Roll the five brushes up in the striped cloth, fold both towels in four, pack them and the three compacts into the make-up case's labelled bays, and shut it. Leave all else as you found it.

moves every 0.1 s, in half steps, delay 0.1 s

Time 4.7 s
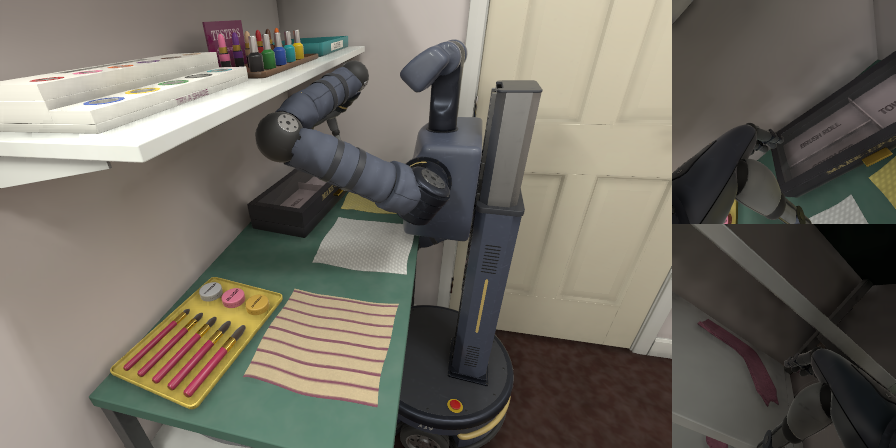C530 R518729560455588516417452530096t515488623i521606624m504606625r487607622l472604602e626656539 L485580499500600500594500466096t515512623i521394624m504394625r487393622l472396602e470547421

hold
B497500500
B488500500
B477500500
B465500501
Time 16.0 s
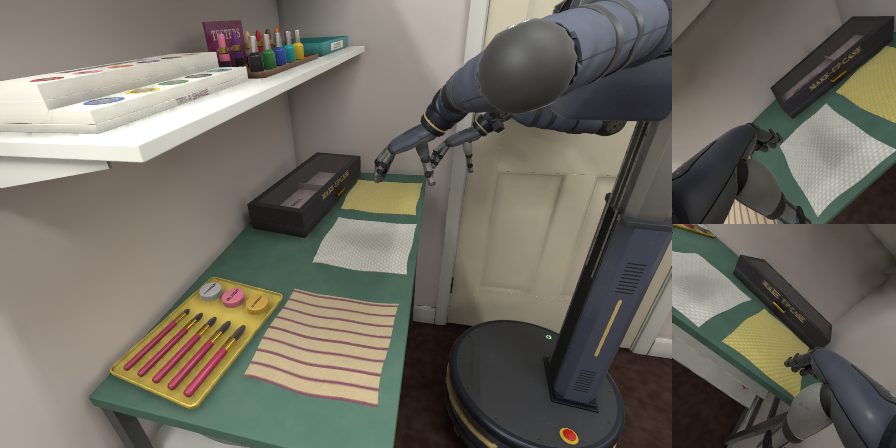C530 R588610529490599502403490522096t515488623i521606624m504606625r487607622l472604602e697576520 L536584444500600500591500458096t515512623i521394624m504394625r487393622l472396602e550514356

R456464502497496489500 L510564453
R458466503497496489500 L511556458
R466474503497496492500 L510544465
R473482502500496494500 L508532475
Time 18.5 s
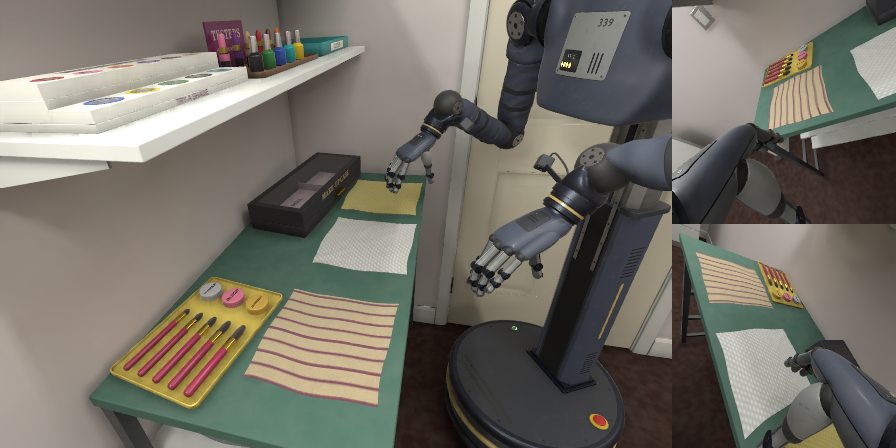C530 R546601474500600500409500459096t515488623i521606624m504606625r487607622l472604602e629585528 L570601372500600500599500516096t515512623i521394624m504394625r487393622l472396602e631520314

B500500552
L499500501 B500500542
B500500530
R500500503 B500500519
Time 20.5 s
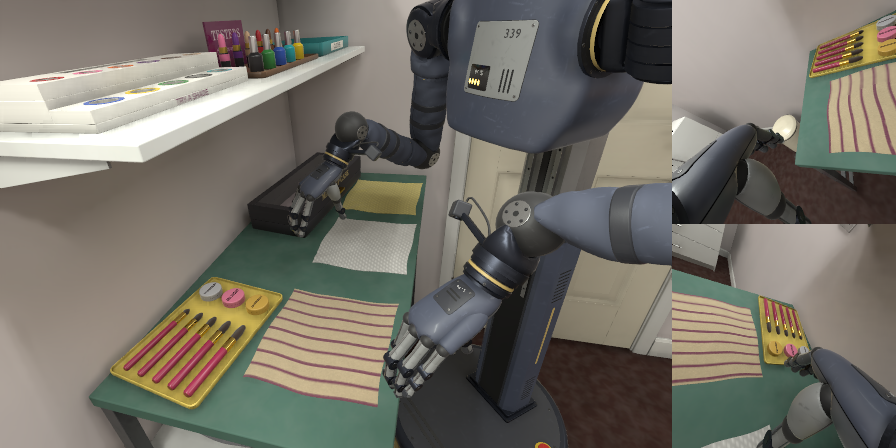C530 R485601430500600500417500444096t515488623i521606624m504606625r487607622l472604602e557585496 L525601333500600500595500532096t515512623i521394624m504394625r487393622l472396602e600520286

hold
hold
hold
hold
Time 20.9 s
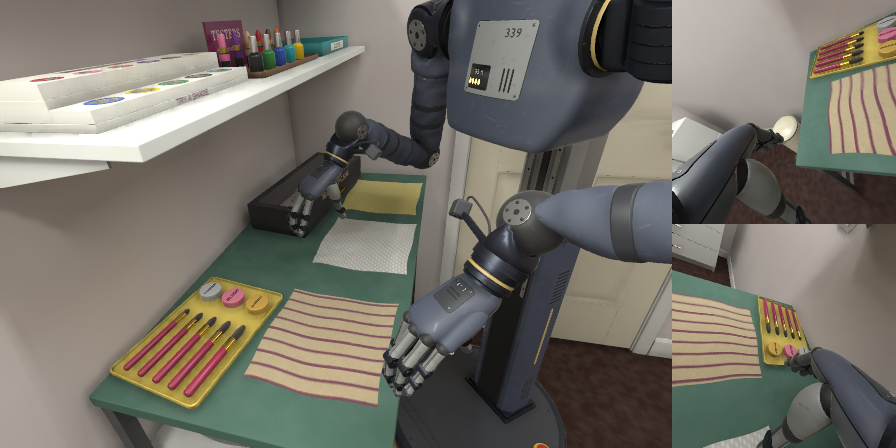C530 R485601430500600500417500444096t515488623i521606624m504606625r487607622l472604602e556585496 L525601333500600500595500532096t515512623i521394624m504394625r487393622l472396602e599520286

hold
B500500494
B500500482
B500500468
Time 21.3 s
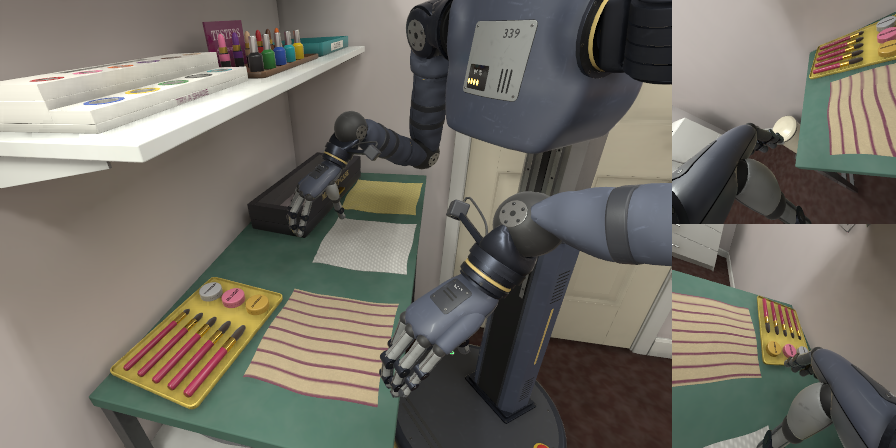C530 R485601432500600500416500446096t515488623i521606624m504606625r487607622l472604602e557585497 L523601334500600500595500530096t515512623i521394624m504394625r487393622l472396602e596520286

L497500503 B500500456
R497502503 B500500446
R500500503 B500500437
B500500430
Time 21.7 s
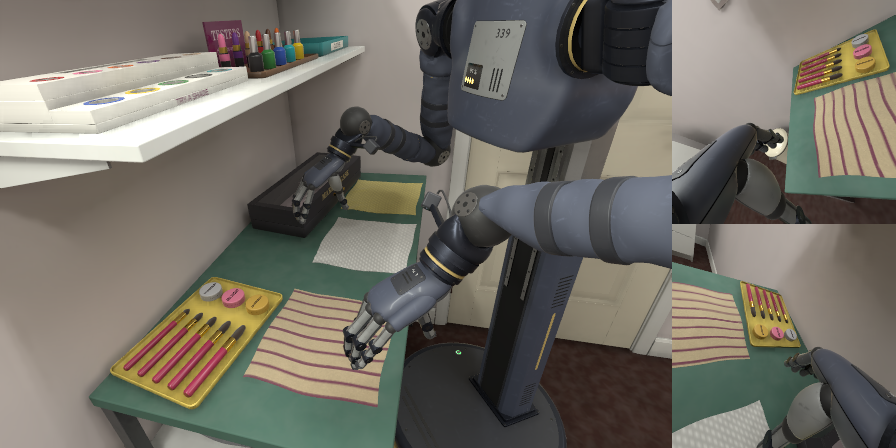C530 R487601446500600500410500457096t515488623i521606624m504606625r487607622l472604602e565585500 L512601344500600500598500518096t515512623i521394624m504394625r487393622l472396602e581520286

L500498503 B500500425
R500500503 B500500422
L499500501 B500500422
B500500424
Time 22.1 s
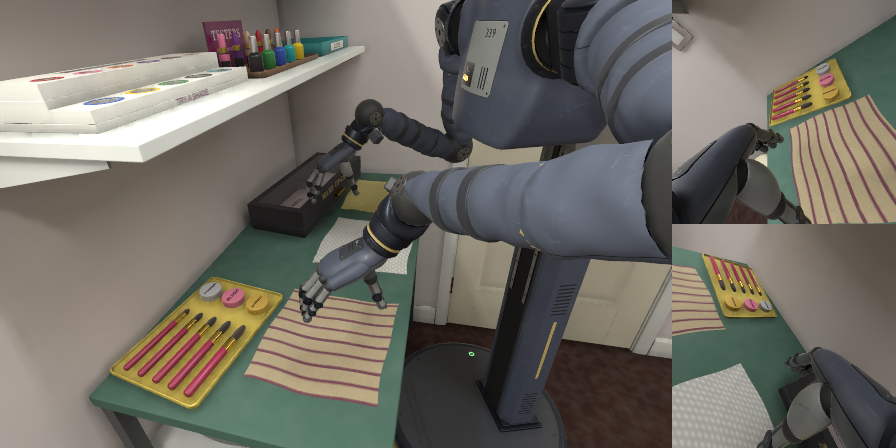C530 R494601469500600500402500479096t515488623i521606624m504606625r487607622l472604602e582585504 L495601364500600500600500496096t515512623i521394624m504394625r487393622l472396602e551520292

B500500428
B500500433
B500500442
B500500452
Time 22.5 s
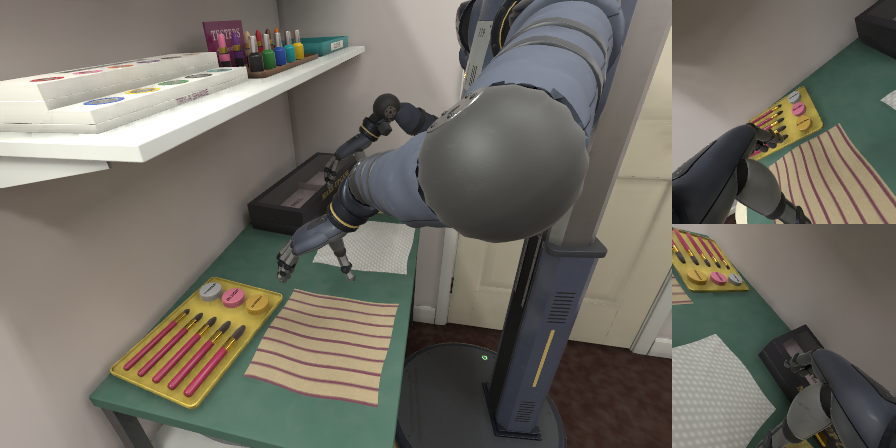C530 R506601491500600500400500501096t515488623i521606624m504606625r487607622l472604602e602585505 L484601388500600500596500473096t515512623i521394624m504394625r487393622l472396602e518521307

R500500497 L500500497 B500500464
B500500476
B500500489
R499500499 L501500496
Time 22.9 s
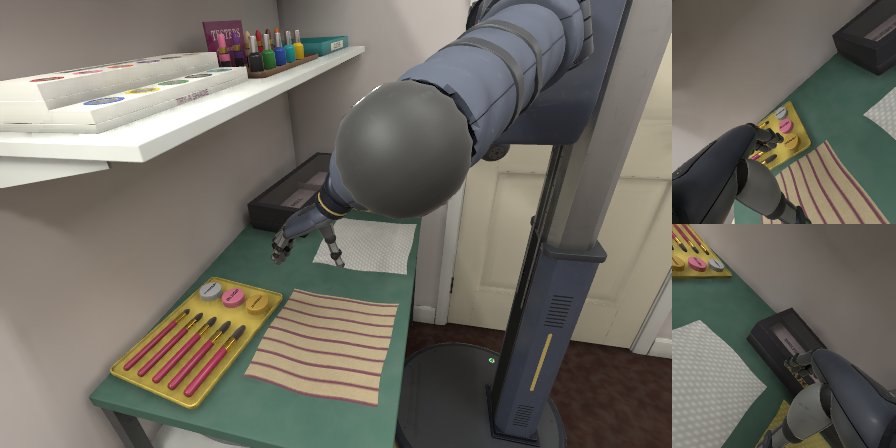C530 R512601497500600500400500509096t515488623i521606624m504606625r487607622l472604602e608585503 L481601396500600500594500466096t515512623i521394624m504394625r487393622l472396602e510520313

hold
hold
hold
hold
L483500489t500494501i500506501m500507500r500507500l500505503
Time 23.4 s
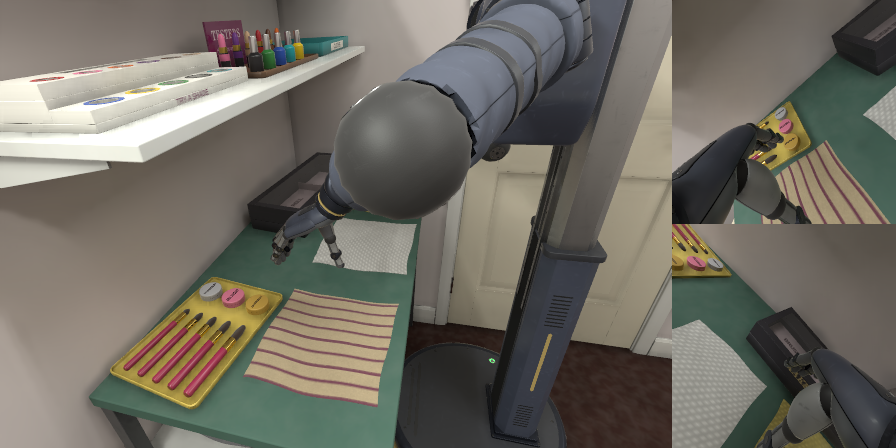C530 R511601497500600500400500509096t515488623i521606624m504606625r487607622l472604602e608585503 L481601396500600500594500466096t515512623i521394624m504394625r487393622l472396602e510520313

L463502475500502500500t500489501i500512501m500512500r500512500l500509505
L446504461500504500500t500489501i500513501m500512500r500512500
L438506455500506500500t500487500i500512500m500512500r500512500l501510504
L433510454t500488500i500511500m500512500r500512500l501510503
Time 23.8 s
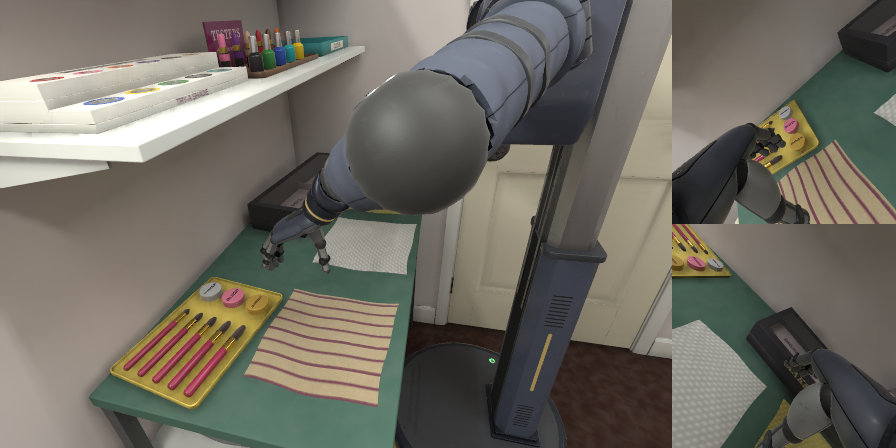C530 R511601497500600500400500509096t515488623i521606624m504606625r487607622l472604602e608585503 L473602390500600500593500464080t515501624i521407626m504406625r488405622l472404607e513517309

L433512456500504500500t500488500i500511500m500512500r500512500l501509502
L436516459500504500500t500487500i500511500m500512500r500512500l500513501
L439518462500504500500t500489500i500512500m500512500r500512500l500512500
L443522464t500490500i500512500m500512500r500512500l500511500e486492509
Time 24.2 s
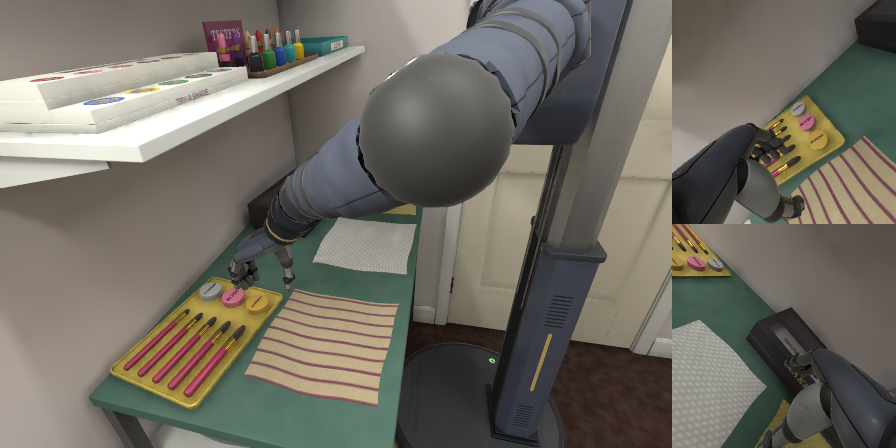C530 R511601497500600500400500509096t515488623i521606624m504606625r487607622l472604602e608585503 L459605381501600500592500461051t515486624i521421626m504420625r488420622l473418610e513516309

L445524465500502503500t500491500i500507500m500510500r500510500l500509500e483494511
L445526468t500492500i500506500m500505500r500505500l500505500e485504513
L449528472500502500500t500497500m500503500r500503500l500504500e480510517
L452532472i500501500e477510520
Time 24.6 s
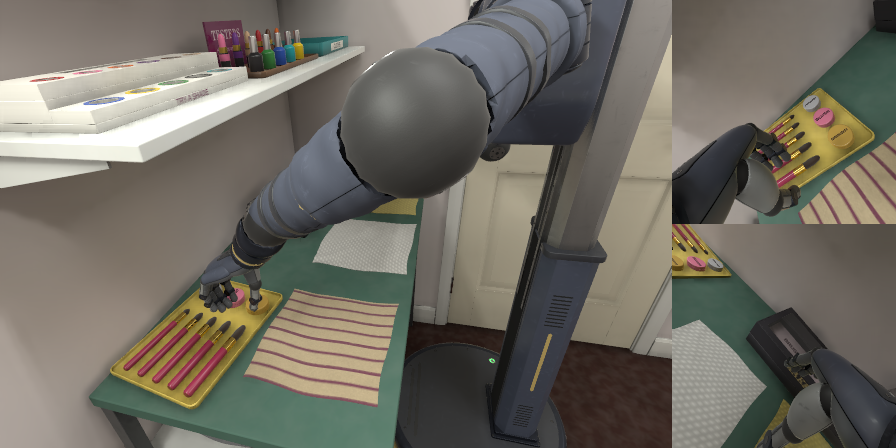C530 R511601497500600500400500509096t515488623i521606624m504606625r487607622l472604602e608585503 L447610374500600500591500459030t515476624i521431626m504431625r488431622l473429609e509516312

L453538476t500496499i500504499m500503499e473512524
L460544480t500498500i500501500m500501500e475518526
L469546486t500496499i500503499e479524524
L477538489t500501500i500499500e482518521
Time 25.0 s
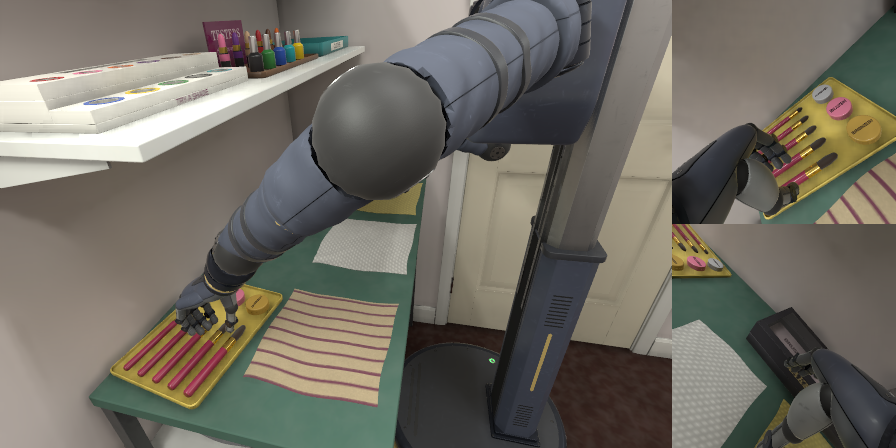C530 R511601497500600500400500509096t515488623i521606624m504606625r487607622l472604602e608585503 L439617369500600500591500459025t515473624i521434625m504433625r488432622l473430609e505518316

L486526492t500501500
L493512496
L499504499
hold
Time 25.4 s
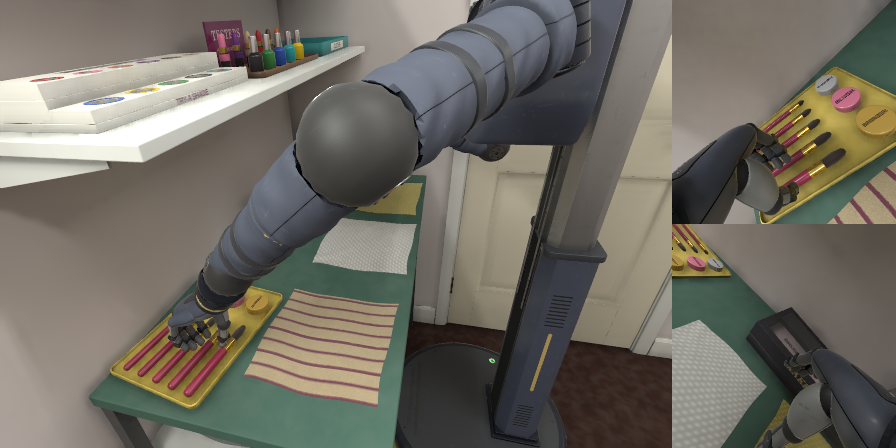C530 R511601497500600500400500509096t515488623i521606624m504606625r487607622l472604602e608585503 L435624367500600500591500459026t515474624i521433625m504433625r488432622l473430609e502521320

hold
L500516500i500499500r500502500l500501500
L500532500t500496500i500502500m500502500
L501542501t500498500i500501500m500501500
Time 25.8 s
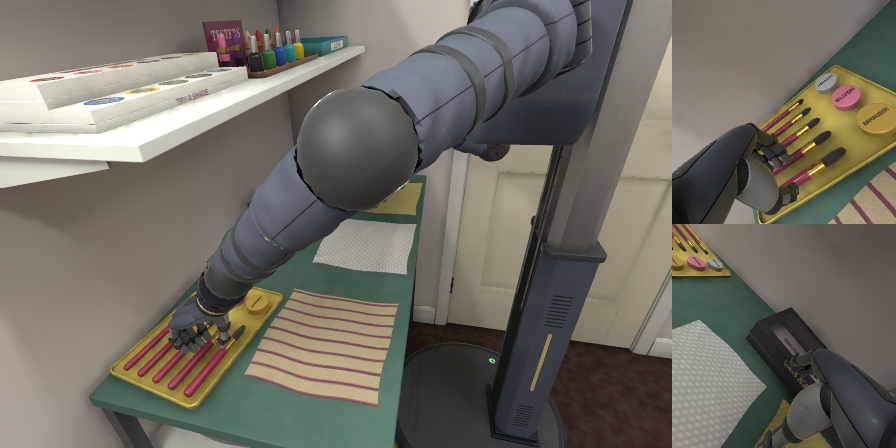C530 R511601497500600500400500509096t515488623i521606624m504606625r487607622l472604602e608585503 L435627368500600500591500459025t515473624i521433625m504433625r488433622l473431609e502524321

L499538501t500494499i500503499m500502499l500501500
L500524500t500501500i500500501m500501500
L500506500m499500500
Li500499501m500499501
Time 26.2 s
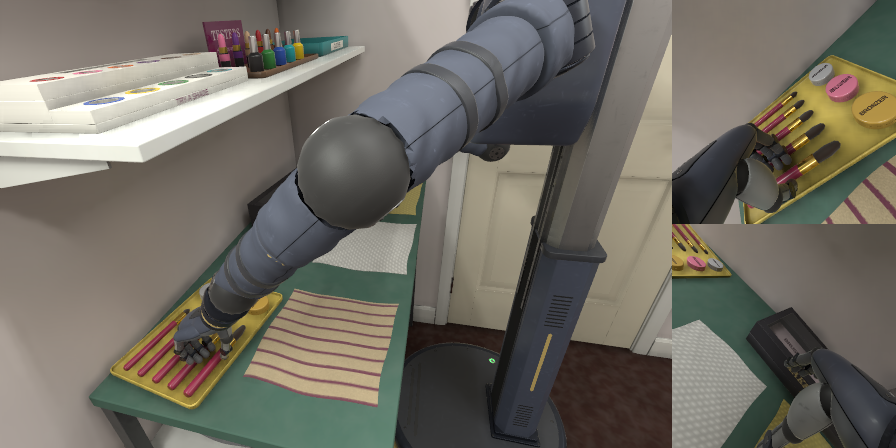C530 R511601497500600500400500509096t515488623i521606624m504606625r487607622l472604602e608585503 L435632368500600500591500459021t515470624i521435625m504435625r488434622l472432609e502528323

hold
L500500500
L500504500
L500506500
L500506500
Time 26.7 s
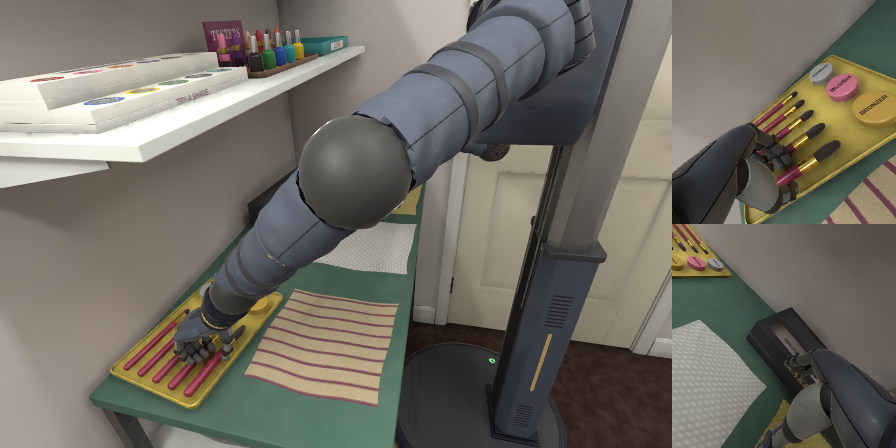C530 R511601497500600500400500509096t515488623i521606624m504606625r487607622l472604602e608585503 L435632368500600500591500459023t515472624i521434626m504434626r488434622l472432609e502528322

L500506500
L500506500
L500506500
L500508500
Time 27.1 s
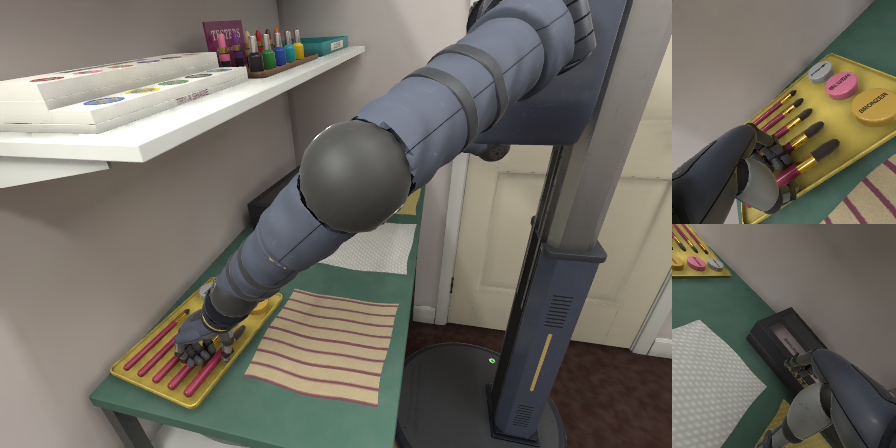C530 R511601497500600500400500509096t515488623i521606624m504606625r487607622l472604602e608585503 L435634368500600500591500459023t515472624i521434626m504434626r488434622l472432609e502529323

L500512500
L500500500m500499500
hold
hold
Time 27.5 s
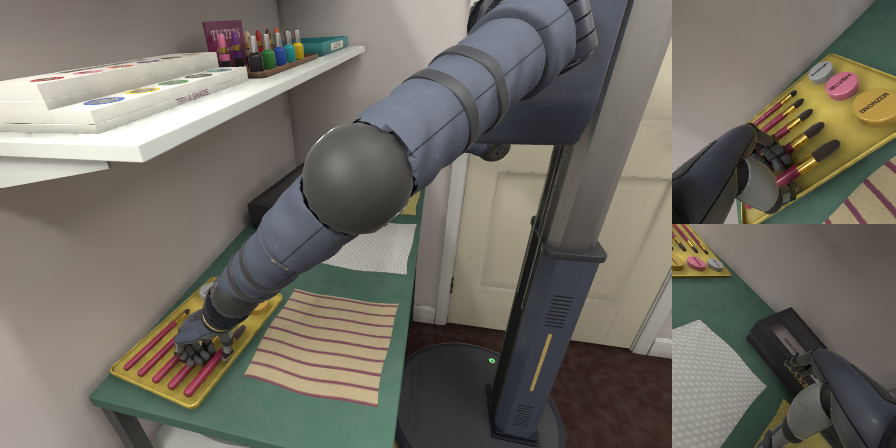C530 R512601497500600500400500509096t515488623i521606624m504606625r487607622l472604602e608585503 L435634368499600500591501459023t515472624i521434626m504435625r488434622l472432609e502530323

hold
hold
hold
hold
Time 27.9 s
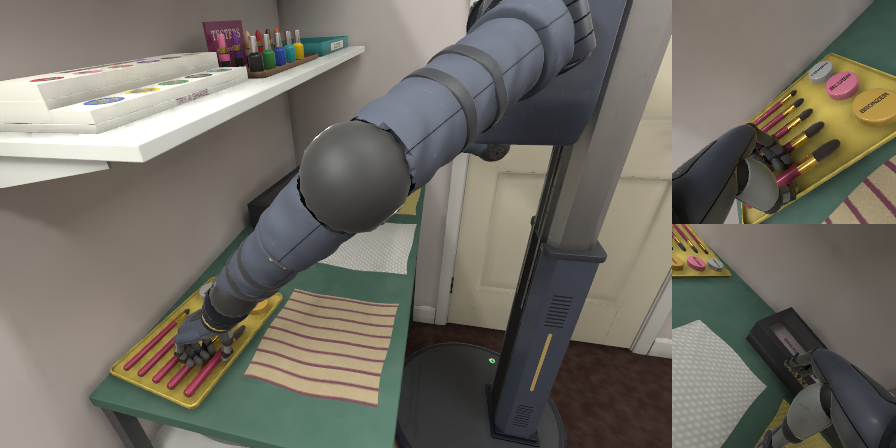C530 R511601497500600500400500509096t515488623i521606624m504606625r487607622l472604602e608585503 L435634368500600500591500459023t515472624i521434626m504434625r488434622l472432609e502529323

hold
hold
L504502501501500504500t500499500i500502499r500502500l500502500
L504502501504500510500t501493499i500505499m500502500
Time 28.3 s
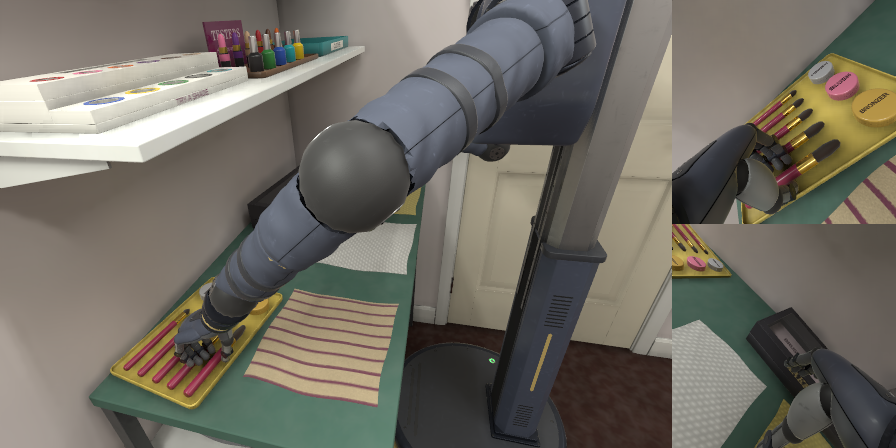C530 R511601497500600500400500509096t515488623i521606624m504606625r487607622l472604602e608585503 L435634368500600500591500459023t515472624i521434626m504434625r488434622l472432609e502529323

L504500499507500513500t501486497i500509498m500504499
L503498497506500511500t502482494i500510497m500505498
L501498496503500508500t501488496i500507498m500504499r500503500l500503500
Lt499508502i500496501m500499501r499500500l500501500
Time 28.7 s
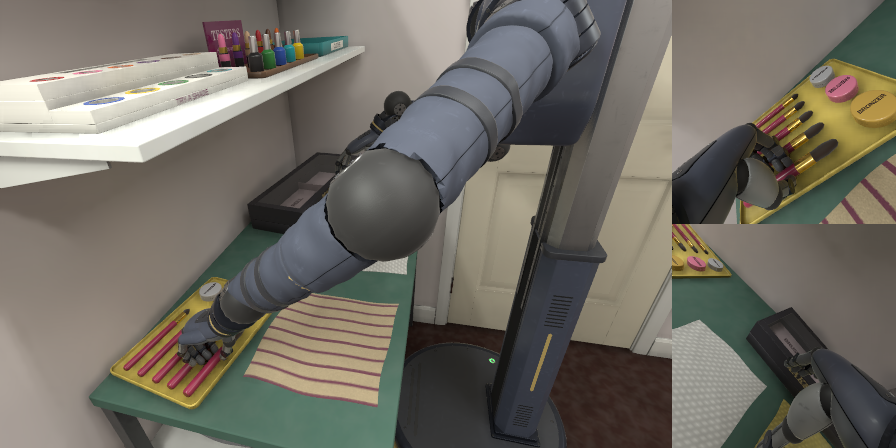C530 R511601497500600500400500509096t515488623i521606624m504606625r487607622l472604602e608585503 L435634368492600504591509459009t516463622i521440625m504438624r488436622l472433609e508535319

Lt498513504i500495501r500499500
Lt498514504i500494501m500497501l500499500
Lt499505502i500498501l500499500
Lt501500500m500499500
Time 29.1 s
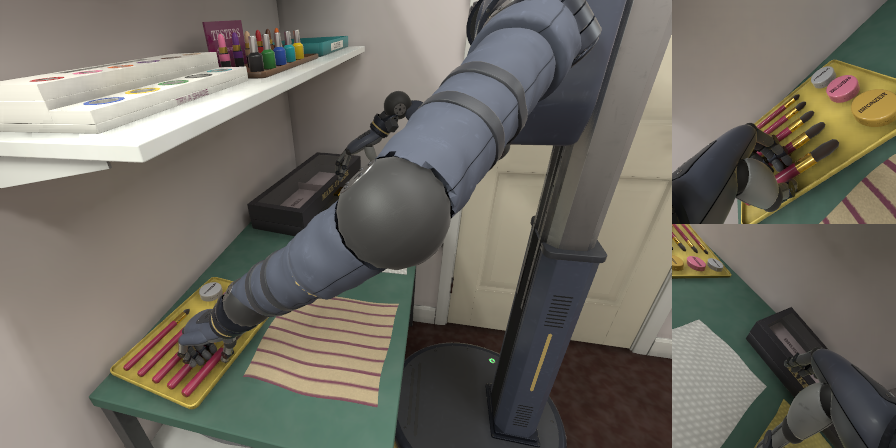C530 R511601497500600500400500509096t515488623i521606624m504606625r487607622l472604602e608585503 L435634368491599504591510459021t515471625i521435625m504436625r487435622l472435609e509536318

Li500502500
L501502501
L501504501
L500504500
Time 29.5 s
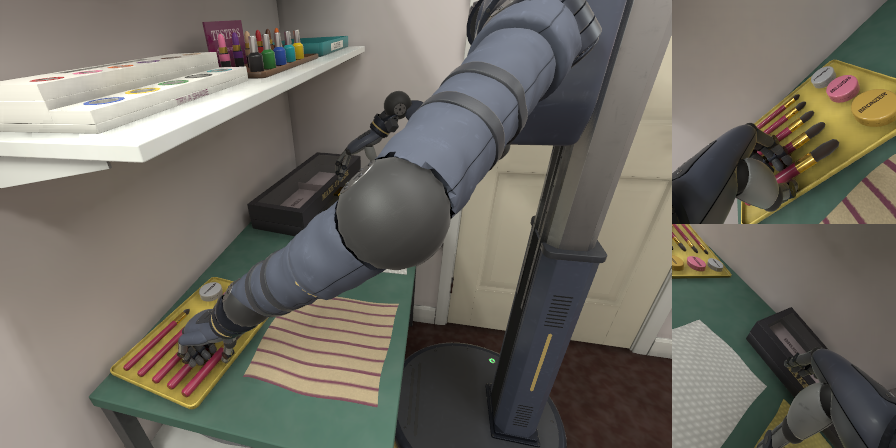C530 R511601497500600500400500509096t515488623i521606624m504606625r487607622l472604602e608585503 L435634368491599504591510459019t515470624i521436626m504436625r488435622l472434609e509536319

L500504500
L500506500t499500500
hold
L500508500
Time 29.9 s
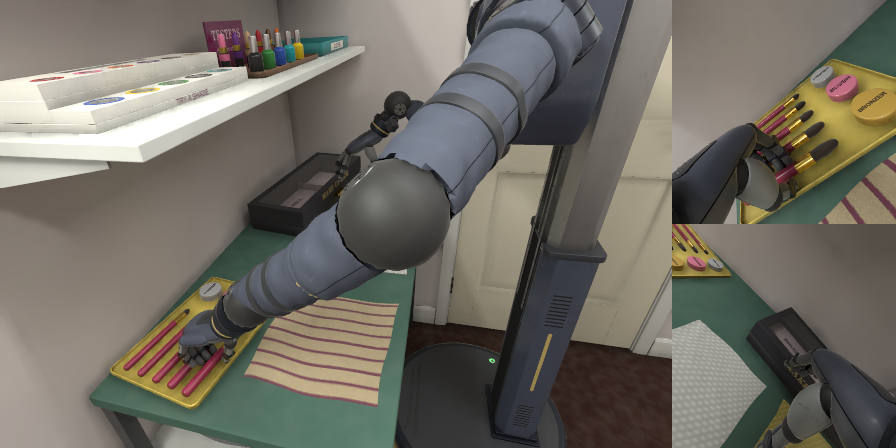C530 R512601497500600500400500509096t515488623i521606624m504606625r487607622l472604602e608585503 L435634368490599504591510459019t516470624i521436626m504436625r488435622l472434609e509536319

L499500499
hold
hold
hold
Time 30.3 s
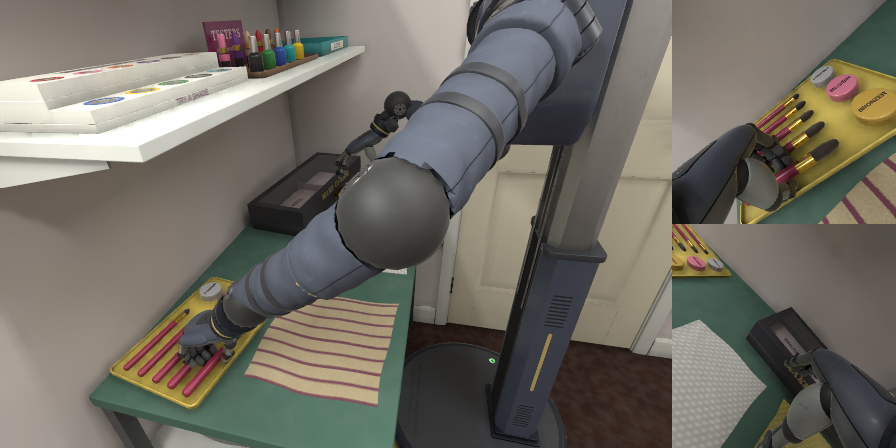C530 R511601497500600500400500509096t515488623i521606624m504606625r487607622l472604602e608585503 L435634367491599504591510459019t515470624i521436626m504436625r488435622l472434609e509536319

hold
hold
Lt500495500i500506500m500505500r500505500l500506500
L501502501
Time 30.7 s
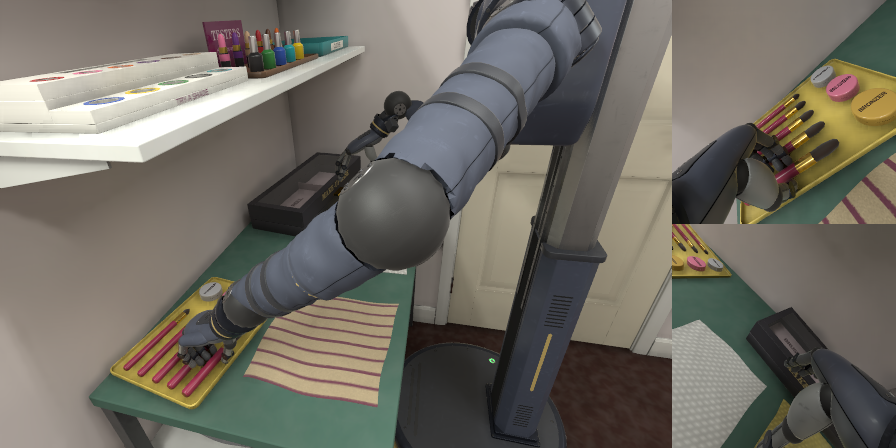C530 R511601497500600500400500509096t515488623i521606624m504606625r487607622l472604602e608585503 L435634368491599504591510459018t515470624i521437626m504437625r488436622l472435610e509536319

Li500506500m500505500r500505500l500506500
Lt501498499i500502499m500500499r500507500l500505500
L500502500t501494498i499504498m500501499
Lt501492497i499505498r500503500
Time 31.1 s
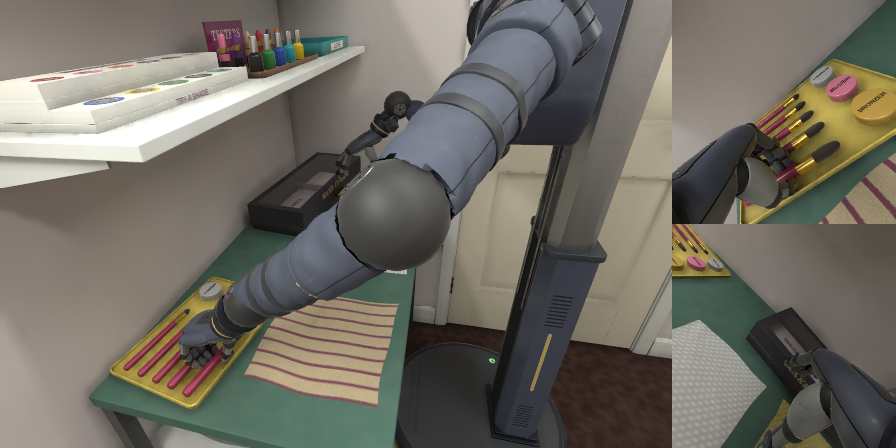C530 R511601497500600500400500509096t515488623i521606624m504606625r487607622l472604602e608585503 L435634368491599504591510459014t515468624i521441626m504439625r487443622l472442610e509536319

Lt501491498
Li500503499m500501500r500502499
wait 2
L500484500i500504499
L503468500
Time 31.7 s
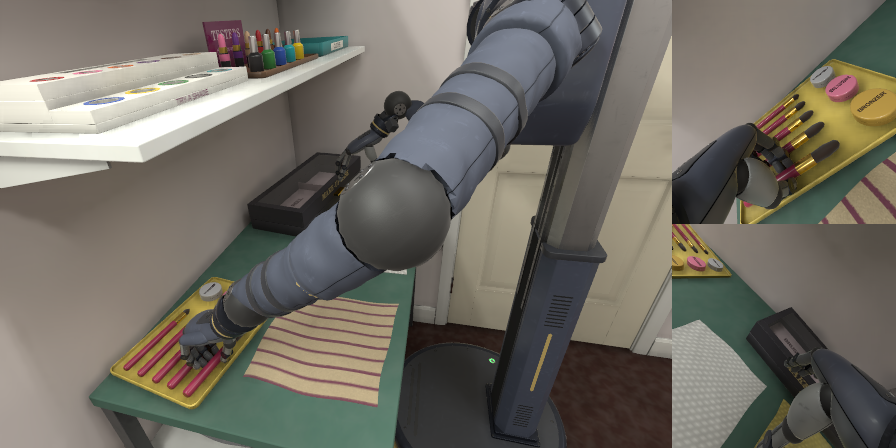C530 R511601497500600500400500509096t515488623i521606624m504606625r487607622l472604602e608585503 L435634368491599504591510459012t515467624i521441625m504440625r487442622l472443610e509536319

L511458500500498500500i500504499m500501499l501501500
L527462501500496500500t500497499i500503499m500502499r500501500
L550468507500496500500t500497499
L554480508500496500500t499501502i500501501m500503501r500505500l500503500
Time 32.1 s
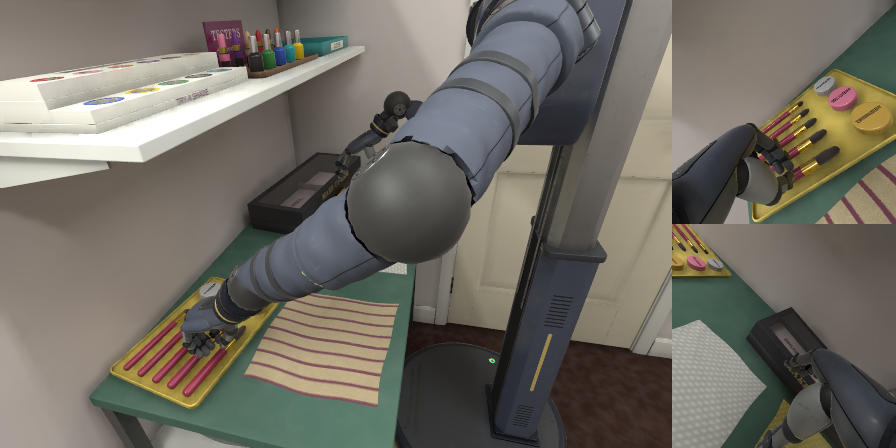C530 R511601497500600500400500509096t515488623i521606624m504606625r487607622l472604602e608585503 L439626368490599504591510461000t516459622i521446624m504442624r487445622l473444610e512531314

L531492506r500504500
Lt499501502i500501501m500503501
Lt500497500i500504500m500504500
Lt500496500m500505500
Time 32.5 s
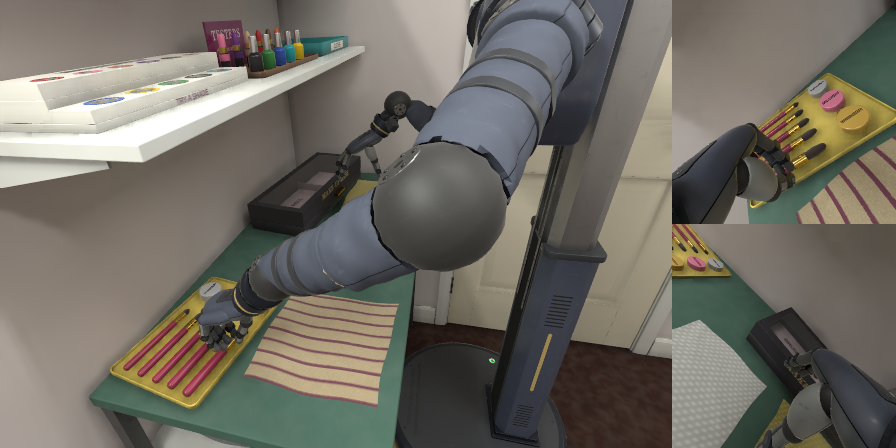C530 R511601497500600500400500509096t515488623i521606624m504606625r487607622l472604602e608585503 L445624369490599504592511462000t515460625i521446625m504445625r487449622l472447610e516531311

Lt500500501i500498502m500504499
Lt499514503i500482504m501510490r501506495l501502499
Lt499532502i500464502m502514471r503516478l506511490
Lt501541500i497456498m502509457r503516458l510518471
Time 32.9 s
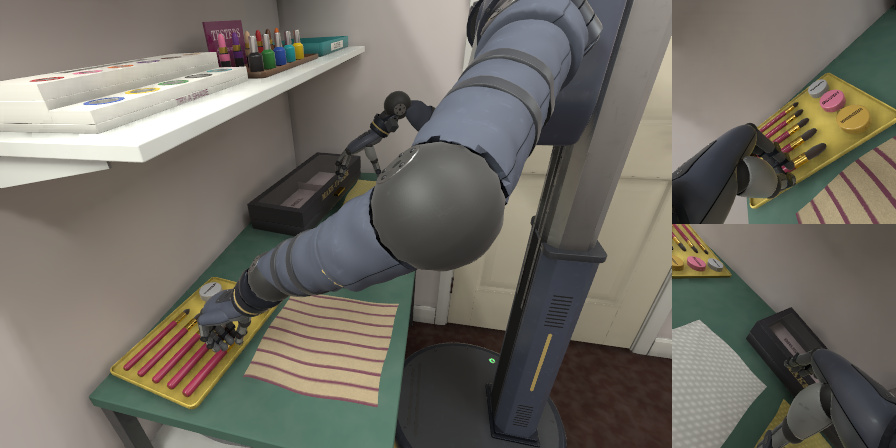C530 R511601497500600500400500509096t515488623i521606624m504606625r487607622l472604602e608585503 L445624369490599504592510462005t514465627i521438628m505454619r488452619l473448609e516531311

Lt501539497i495469497m501501464r502506455l506513457
Lt501527496i494479495r500496468l501503462
Lr499494486l499496478
Lm500498497l499497493
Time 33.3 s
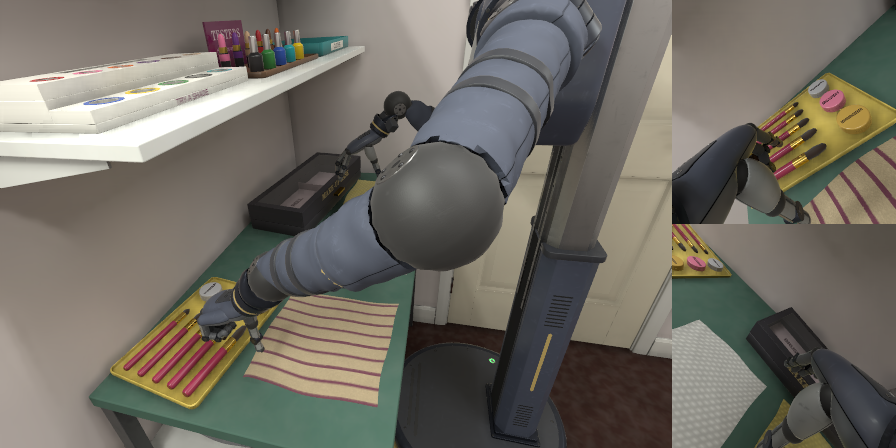C530 R511601497500600500400500509096t515488623i521606624m504606625r487607622l472604602e608585503 L445624369490599504592510462065t515508624i516398625m506459578r491462569l480463564e516531311

Lm500498497r500499498l499499498
Lt500493501i500503501m500498497
L494502500499500499500t500485501i500512501l500500499
L484504499499502496500t500483498
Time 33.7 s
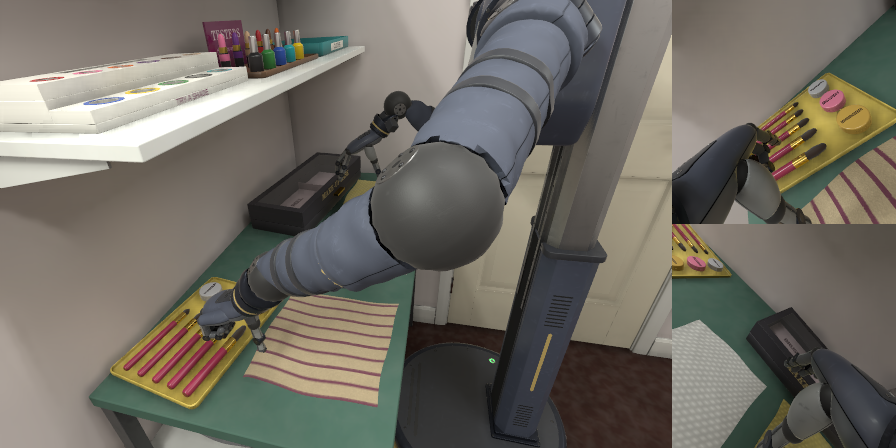C530 R511601497500600500400500509096t515488623i521606624m504606625r487607622l472604602e608585503 L445624369490599504592510462067t515508624i515397624m506456575r490460566l478461560e516531311

L475508497499502493500t500486492i500512498
L466510497497502492500t500487484i500512488
L466512497496502490500t501490486i501514483
L470508499496502493500t501488490i501511485
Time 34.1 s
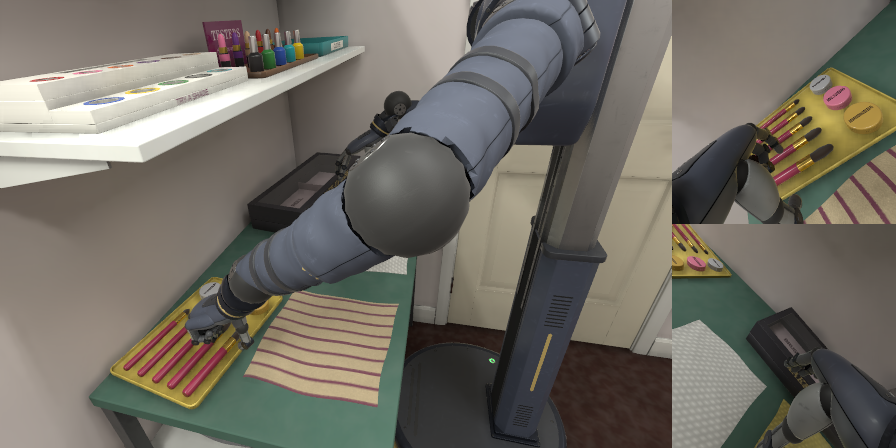C530 R511601497500600500400500509096t515488623i521606624m504606625r487607622l472604602e608585503 L439626368496600502592505460037t516488613i515416619m506456574r490460566l478461560e511530314

L477506497497502494500t501488496i501510493
L486504497499502496500t500492498i501510498
L493502499t500497499i501505500
Li501505500
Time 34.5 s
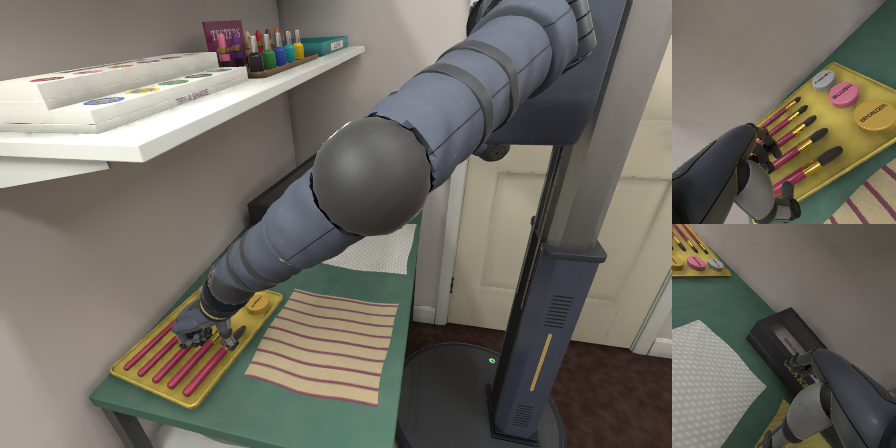C530 R511601497500600500400500509096t515488623i521606624m504606625r487607622l472604602e608585503 L435627368500600500591500459018t517476607i517429608m506456574r490460566l478461560e505528319

L500500500
hold
Lt501497500
Lt500499500i500503499m500500499r500500499l500500499
Lt500499500i500501500m500501500r499500500
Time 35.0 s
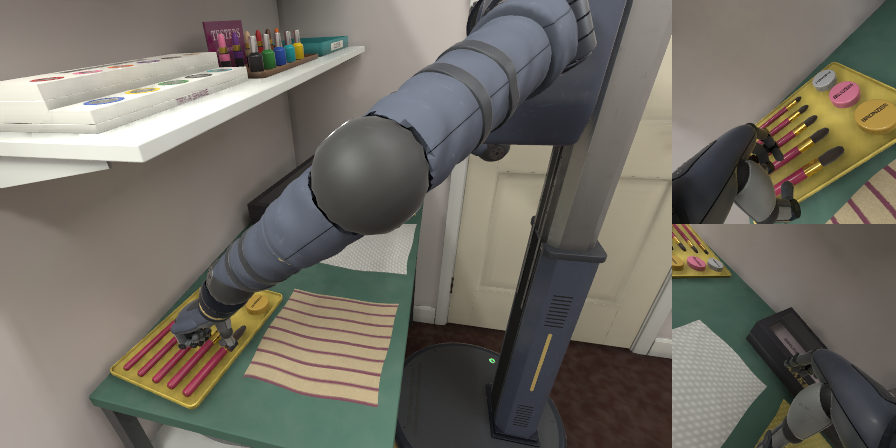C530 R511601497500600500400500509096t515488623i521606624m504606625r487607622l472604602e608585503 L435627368500600500591500459016t517475606i518433608m506456574r490460566l478461560e505527319

Lt500500499i500502499m500501500
Lt501498500i500499500m500500501l501500500
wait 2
Lt500500501i500499502
Lt500505507i499492510m500501507r501501504l500500501
Lt500518516i499479517m499489531r500499523l501503511
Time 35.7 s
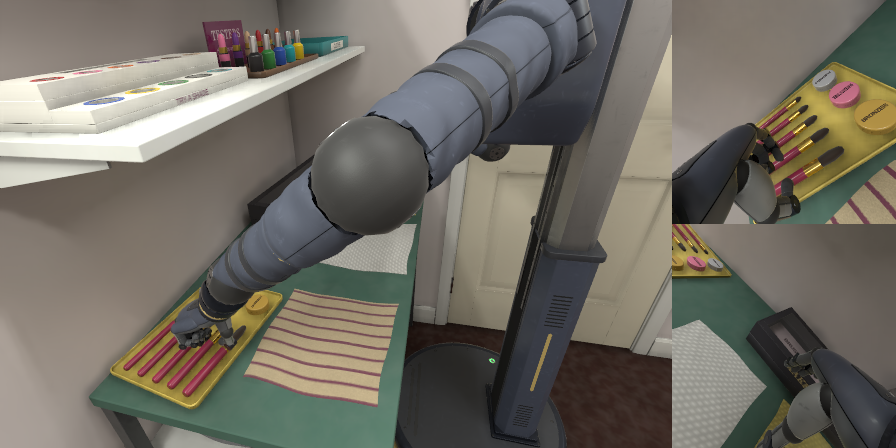C530 R511601497500600500400500509096t515488623i521606624m504606625r487607622l472604602e608585503 L435628368500600500591500459014t518473607i517432609m506457575r490460566l479461559e505528319

Lt499529517i501471515m498460548r498476549l499493536
Lt497532510i503471506m498446542r497445551l495463547
Lt500522502i503485501m499452521r498435532l491435531
Lt498511498i503495499m500475503l494447511
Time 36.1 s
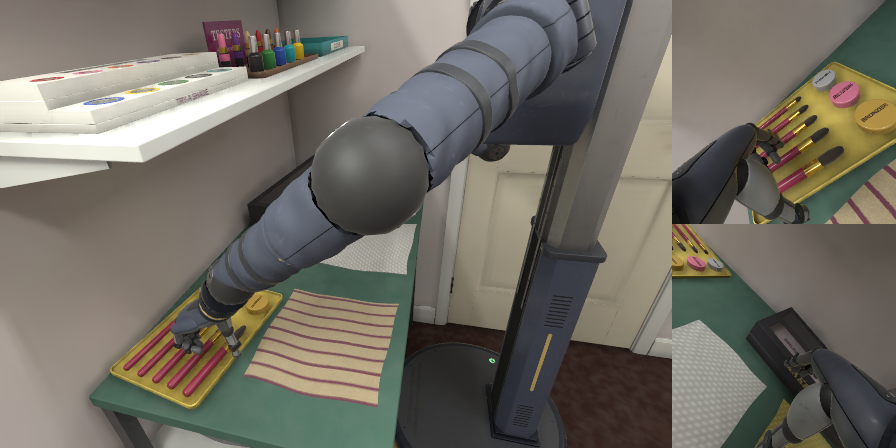C530 R511601497500600500400500509096t515488623i521606624m504606625r487607622l472604602e608585503 L435628368500600500591500459083t516505625i518399625m504415625r487427621l476444604e505528319

Lt499505499i502497499m500485499r500482499l498470496
Lr500493498l501490496
Lt499495501i501499500m500502500r500500499l500505502
L500502500499500499500t500484502i500508500m500511500r500509499l500505503
